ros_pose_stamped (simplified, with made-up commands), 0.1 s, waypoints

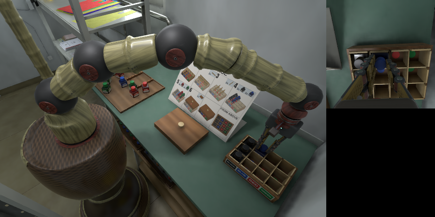R 754 -335 92, 0 0 -100, 34 -94 0, 25. Base. Camera 231 -543 715, 23 66 -72, 94 -35 -2
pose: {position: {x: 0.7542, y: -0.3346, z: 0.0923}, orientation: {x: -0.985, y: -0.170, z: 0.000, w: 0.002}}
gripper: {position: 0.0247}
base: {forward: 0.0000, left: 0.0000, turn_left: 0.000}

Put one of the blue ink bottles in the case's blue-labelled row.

pose: {position: {x: 0.7544, y: -0.3345, z: 0.0850}, orientation: {x: -0.985, y: -0.172, z: 0.001, w: 0.002}}
gripper: {position: 0.0148}
base: {forward: 0.0003, left: -0.0002, turn_left: 0.001}
